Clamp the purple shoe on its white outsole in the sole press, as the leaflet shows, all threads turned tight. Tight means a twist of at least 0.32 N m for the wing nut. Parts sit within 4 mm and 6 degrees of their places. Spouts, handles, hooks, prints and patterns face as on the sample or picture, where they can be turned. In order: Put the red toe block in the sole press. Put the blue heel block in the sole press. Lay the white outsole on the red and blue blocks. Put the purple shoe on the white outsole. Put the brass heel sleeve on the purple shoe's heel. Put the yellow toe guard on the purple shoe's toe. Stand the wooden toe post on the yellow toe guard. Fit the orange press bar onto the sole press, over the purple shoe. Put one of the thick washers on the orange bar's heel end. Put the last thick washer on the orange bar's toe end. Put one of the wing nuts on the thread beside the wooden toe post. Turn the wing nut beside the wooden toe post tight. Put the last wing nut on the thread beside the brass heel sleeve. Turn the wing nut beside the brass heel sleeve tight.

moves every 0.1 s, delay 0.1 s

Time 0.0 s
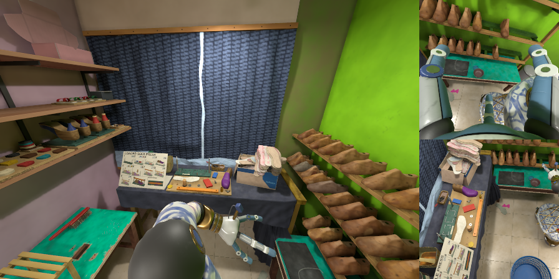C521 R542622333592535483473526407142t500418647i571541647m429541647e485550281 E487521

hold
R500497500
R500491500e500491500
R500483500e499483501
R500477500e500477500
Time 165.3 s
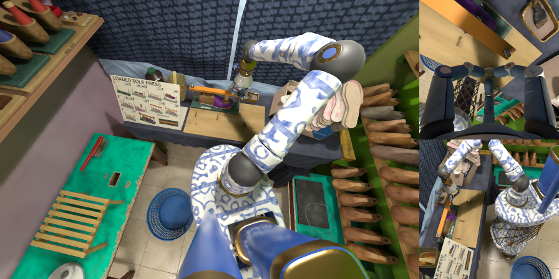C566 R542651396502600500600498491018t500483632i515509632m485508632e571554327 E485566

R511495523
R506498513
hold
hold
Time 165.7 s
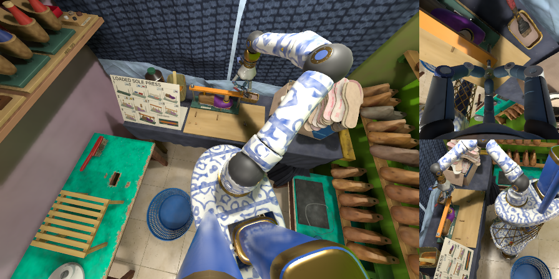C566 R545649404502600500600498490018t500483632i515509632m485508632e571559332 E485566

Ri497496497
R500501500
R500505500
R499510500501500500500i498497498
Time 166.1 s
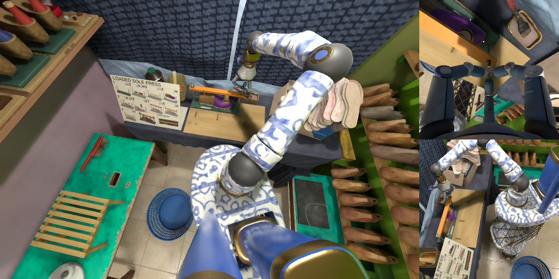C566 R545650404502600500600498490018t500483632i515508632m486508632e571559332 E485566

R499511501t500502499i498498499m501499499
R500509500
R501507499i498499499
R501506497
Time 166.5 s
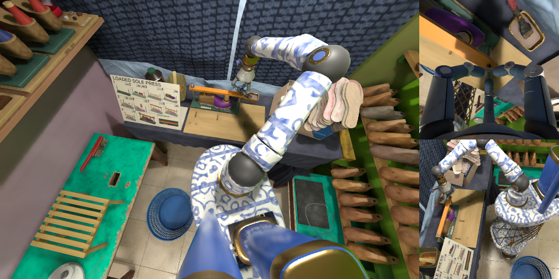C566 R545654404502600501600498490018t500483632i516507632m485508632e571561333 E485566

R501504498
R500502500t500502499m502498499
Ri497499499
Rm502499499
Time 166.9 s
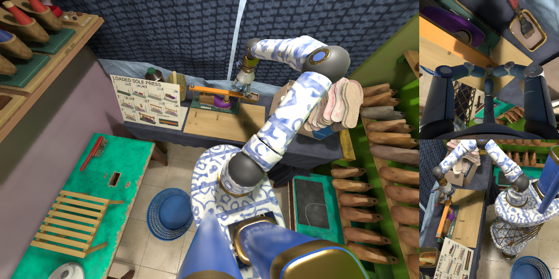C566 R545656404502600501600498490018t500483632i515507632m485508632e572561333 E485566

hold
hold
R500503500i497499498
R500507500
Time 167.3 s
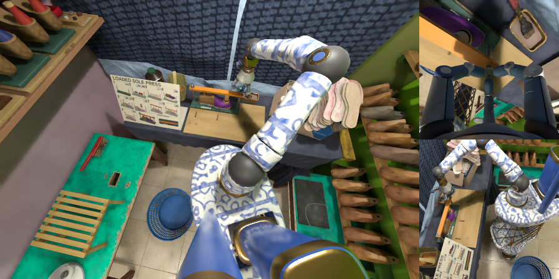C566 R545656404502600501600498490018t500483632i515508632m485508632e571561333 E485566

R500510500m503498498
R500510499
R500508499
R500506500t500503498
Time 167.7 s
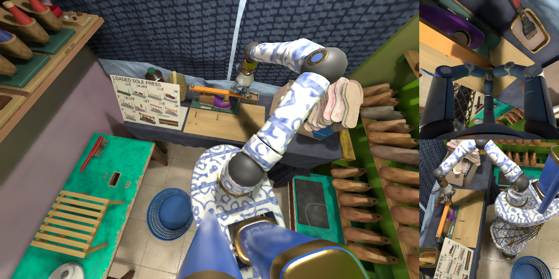C566 R545660404502600501600498490018t500483632i515508632m485508632e572563334 E485566

R500504500
hold
Ri496498497
Rm504499498
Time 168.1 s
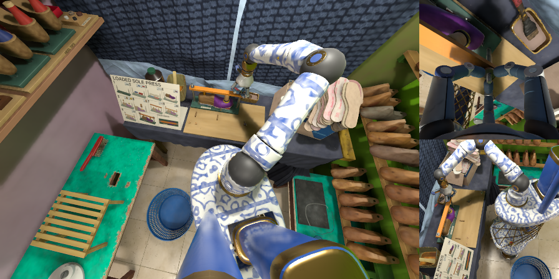C566 R545661404502600501600498490018t500483632i515508632m485507632e572563335 E485566

Rt500502499i497498498m503499498
R500500500t500501500i499499500m501500500
Rt500499500i501500500m499500500
Rt500498500i501501500m499501500
Rt500497500i502501500m498501500
R500499500t500494500i505504500m495504500
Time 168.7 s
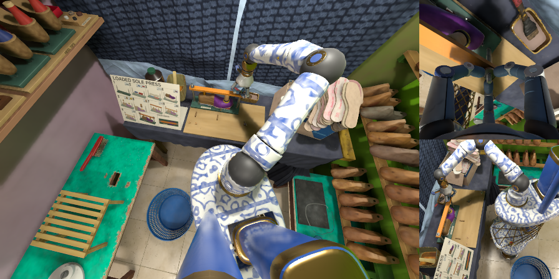C566 R545661404502600501600498490019t500483632i516508632m485508632e572564335 E485566

Rt500489502i510506501m490506501
Rm491506501
R500500500t500493501
Rt500497499
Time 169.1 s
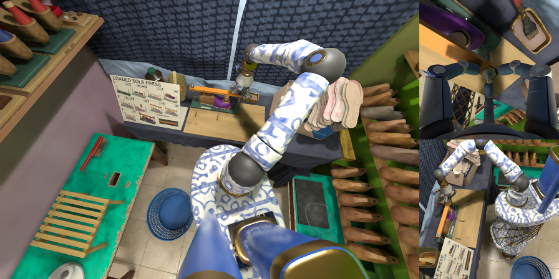C566 R545661404502600501600498490038t500473633i524513633m477513633e572563335 E485566

hold
R500497500
R500493500
R500489500
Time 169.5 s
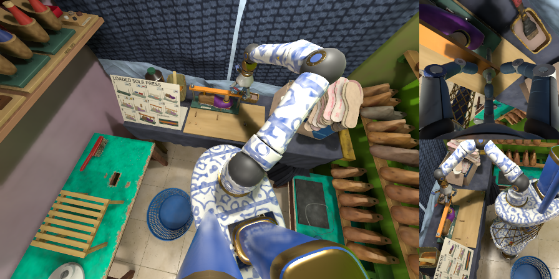C566 R545661404502600501600498490044t500470632i526515633m474515633e572563335 E485566

R500487500
R500491500
R500496500
hold
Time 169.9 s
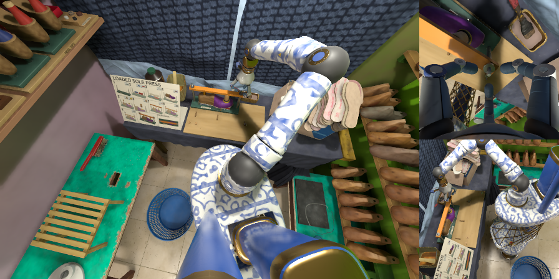C566 R545656404502600501600498490044t500470632i526515633m474515633e572561334 E485566

hold
hold
Rt500494506i505503505m495504505
Rt500483512i519511513m481512513
Rt500464515i530518515m469518515
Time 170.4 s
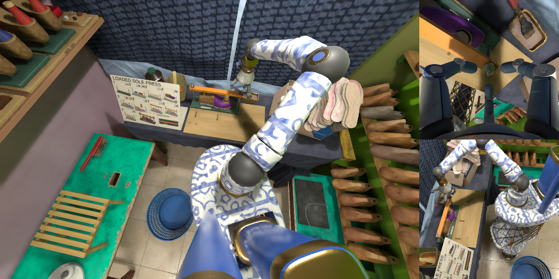C566 R545656404502600501600498490050t500467636i529516636m472516636e572561334 E485566

Rt500455508i535521509m465520509
Rt500469503
Rt500482498i517510498m484509498
hold
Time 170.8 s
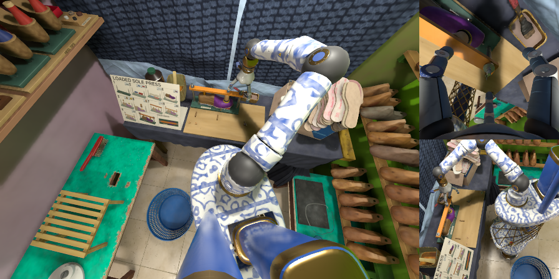C566 R545656404502600501600498490136t500422648i565538648m435538648e572561334 E485566

hold
hold
R502498495500498500500t500505500i498499500m502499500
R503497491500497500500t500513500i493496500m507496500
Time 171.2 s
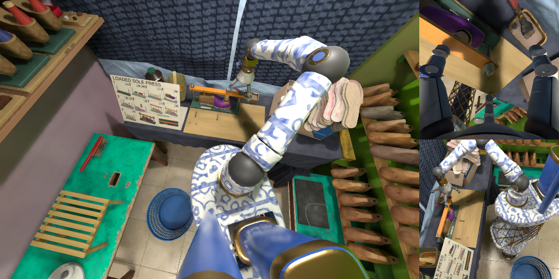C566 R545656404502600501600498491142t500418647i571541647m430541647e572561334 E485566

R505499486500496500500i490494500m510494500
R506503483500495500500t500510500i491495500m509495500
R508507479499494500500t500506500i491495500m509495500
R508509477499494501500t500505500i491495500m509495500
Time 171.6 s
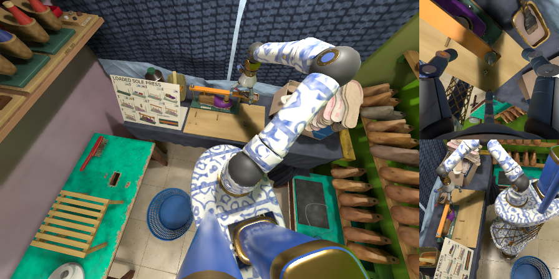C566 R548657397502600501600498498121t500432647i560535647m440534647e574559329 E485566

R509510475500494500500t500504500i491495500m509495500
R509512474500494500500t500505500i491495500m509495500
R509514474500493500500t500507500i491495500m509495500
R509516476500493500500t500508500i491495500m509494500
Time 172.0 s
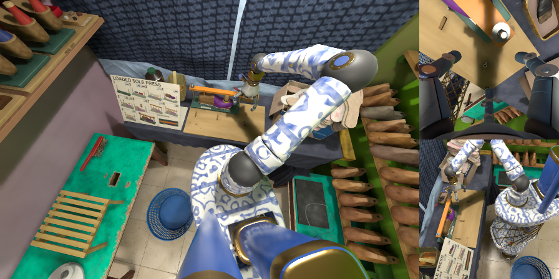C566 R552662387502600501600498507101t500438647i550529647m451528647e578557323 E485566

R509518477499493500500t500508500i491494500m509494500
R508520478499494500500t500508500i490494500m510494500
R506523482500494500500t500508500i490494500m510494500
R505524484500493500500t500508500i489494500m511494500
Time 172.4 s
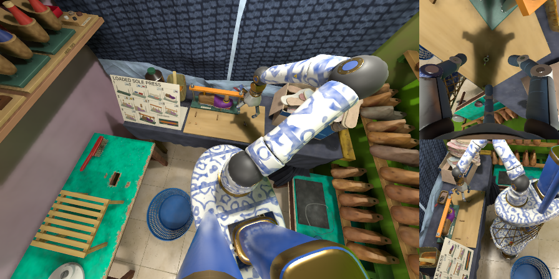C566 R555670377502600501599498517077t500448647i539522647m462522647e581557319 E485566

R504524488500493500500t500510500i489494500m511494500
R504523491500494500500t500512499i489494499m512494499
R502521494499495500500t500512499i489494499m510494499
R501518497500495500500t500512500i495497500m505497500
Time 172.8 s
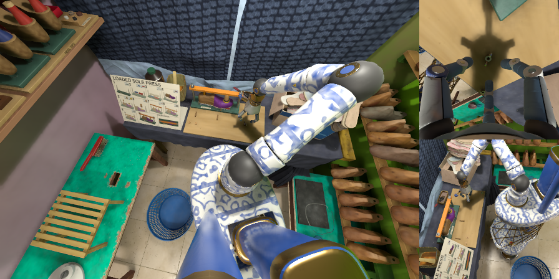C566 R557680372502600501596498526050t500461647i526515647m475515647e584561320 E485566

R501515499500495500500t500511500i496497500m504498500
R500511499500496500500t500508500i500499500m501500500
R500507500500497500500t500507497i488493495m512493495
Rt500501500i498499500m501499500e503504500
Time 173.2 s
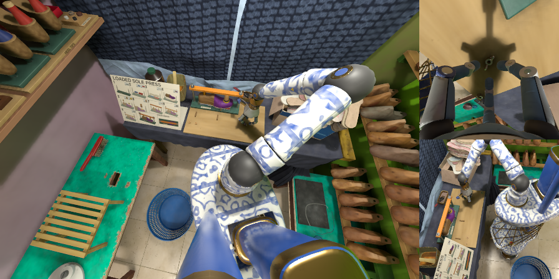C566 R557686372502600500595498532034t500474646i522512647m479512647e585565323 E485566

Rt500503499i495498498m505497498
Rt500514495i485492492m515491492
R500501500t500502501i503502501m497502501
R500506500500501500500t500504499i495497498m504497498
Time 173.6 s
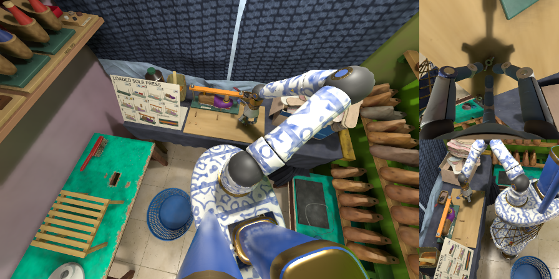C566 R558686372502600501594498533011t500483643i510506642m491505642e586566323 E485566

R499511500t500493504i511506505m489507505
R499515500t500496502i507504503
R500516500
R500513500
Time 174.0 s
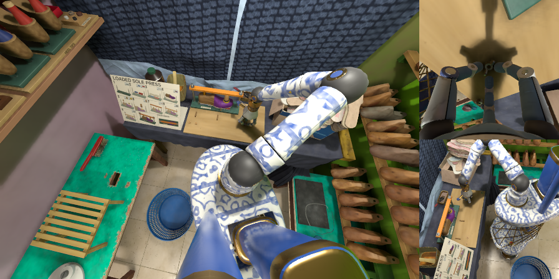C566 R557691372502600500595498532026t500478646i518511646m482511646e586569325 E485566

R500510500
R500505500
hold
hold
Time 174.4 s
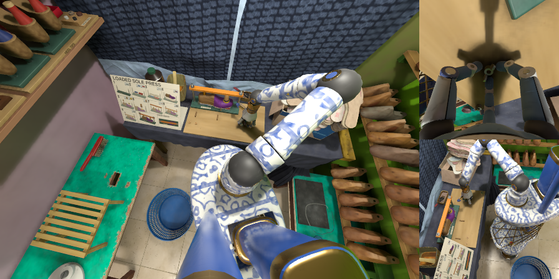C566 R557695372502600501595498532029t500477647i520512646m481512646e586572327 E485566

Rt500503500i498499500m502499500
Rt500509500i493496500m506496500
Rt500503500i499499500m501499500
Rt500505498i494496498m506496498
Rt500503500i497498500m503498500
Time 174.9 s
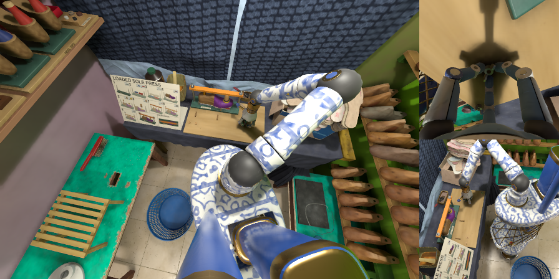C566 R557695372502600501595498532021t500483647i516509646m484510646e586572327 E485566

Rt500504500
Rt500498501i502501501m503498501
Rt500501500i499499500m500499500
Rt500504498i495497497m504497497
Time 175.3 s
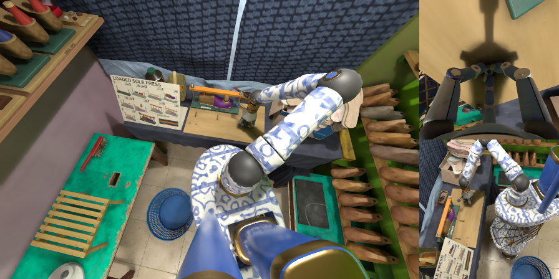C566 R557695372502600501595498532017t500483647i515509647m487508647e586572327 E485566

Rt500509496i490494495m508495495
Rm509495495
hold
hold
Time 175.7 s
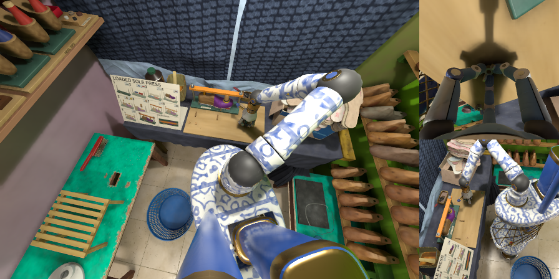C566 R557695372502600501595498532013t500485646i512508645m489507645e586572327 E485566

R500491500500501500500t500508497m506495497
R500480500
R500468501500502500500
R499459503500503500500
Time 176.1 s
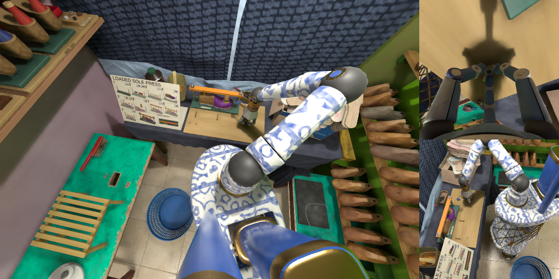C566 R557689372502600501595498531012t500485646i512508645m488508646e586569325 E485566

R497452509500503500500
R494449515500503500500
R492452523500504500500
R489455529499504500500
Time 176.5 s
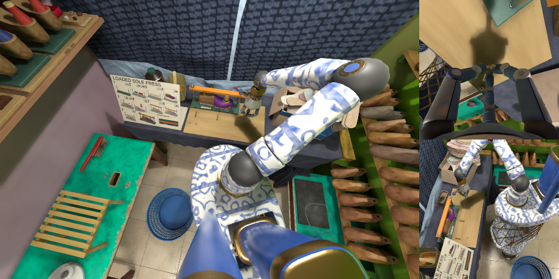C566 R556669377502600501596498526012t500485647i512508645m488508646e583558318 E485566

R487460536499503501500
R486465541500503501500
R486471540500503500500
R486475538500503499500
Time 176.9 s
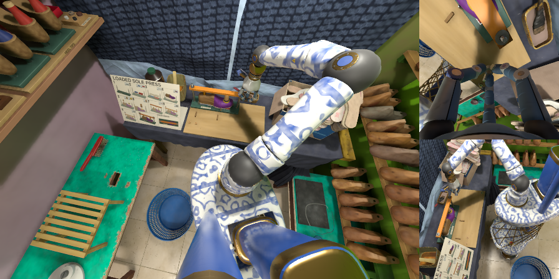C566 R550653392501600501598498521012t500485647i512508645m488508646e578556322 E485566

R488483531500503500500
R491490523500503500500i494494497m506494496
R496495512
hold
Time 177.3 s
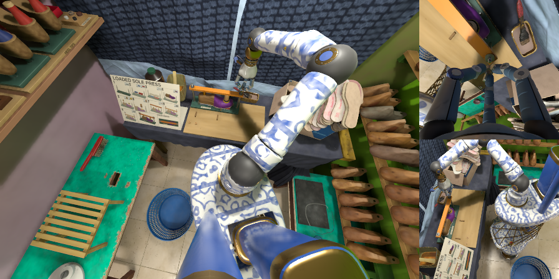C566 R545646404502600500598498517012t500485647i512508646m488507646e572559330 E485566

R500500500
hold
R500501500
R500505501501500500500
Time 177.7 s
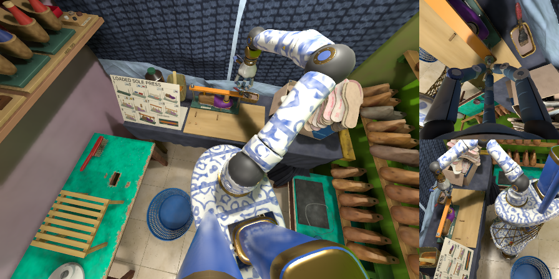C566 R545646404502600500599498517012t500485647i512508646m488507645e572559331 E485566

R500510501
R499511501
R500510501500499500500
R501507499
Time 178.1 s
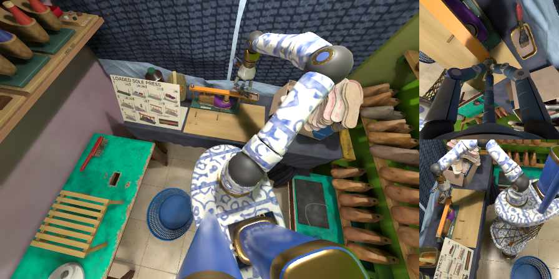C566 R545650404502600501598498517012t500485647i512508646m488507645e572560332 E485566

R502506498
Rt499509496
R500502500
hold
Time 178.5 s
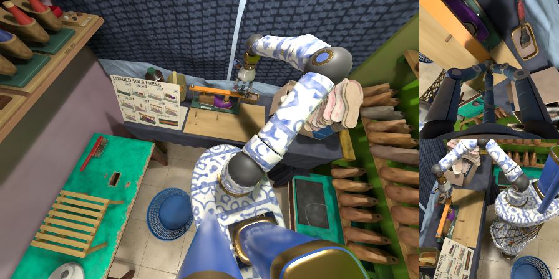C566 R546652404502600501598498518012t500485647i512508646m488507645e573561333 E485566

hold
hold
R500502500
R500505500
R500506500
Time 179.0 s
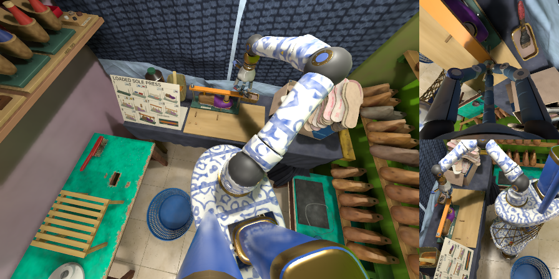C566 R545652404502600501598498518012t500485647i512508646m488507645e573561333 E485566

R500506500t499509495i495494496m505495497
R500505500
R500504500
hold
